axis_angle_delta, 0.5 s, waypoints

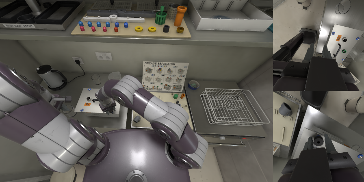R 315 199 183, -1 0 -100, -59 81 0, 41. L 220 400 357, 1 0 -100, 100 0 1, 32. Base. Camera 12 5 903, 56 1 -83, 3 -100 0

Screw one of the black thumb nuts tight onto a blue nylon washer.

right position: 0.0 -0.1 0.0; rotation: 0.00 0.00 -1.00 17.0; gripper: 0.1
left position: 0.0 0.0 0.0; rotation: 0.08 0.48 -0.88 0.4
base: 0.0 0.0 0.0
